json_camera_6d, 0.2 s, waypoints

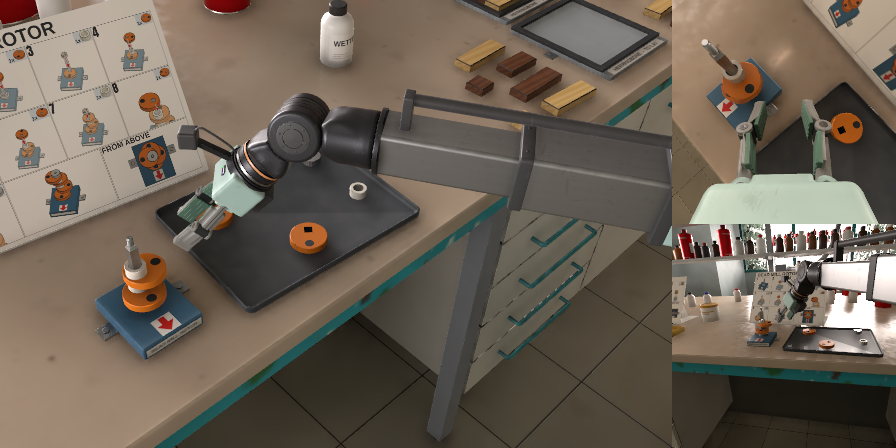R -204 2 1077, -70 54 47, -4 -69 73, 45. Base. Camera 1746, 4 -73 -69
{"arm": {"position": [-0.204, 0.002, 1.077], "rotation": [-0.712, -0.491, -0.502, -0.039, -0.686, 0.726], "gripper": 0.045}, "base": [0.000, 0.000, 0.000]}

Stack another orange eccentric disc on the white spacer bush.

{"arm": {"position": [-0.191, -0.026, 1.133], "rotation": [-0.704, -0.531, -0.472, 0.031, -0.686, 0.727], "gripper": 0.076}, "base": [0.000, 0.000, 0.000]}
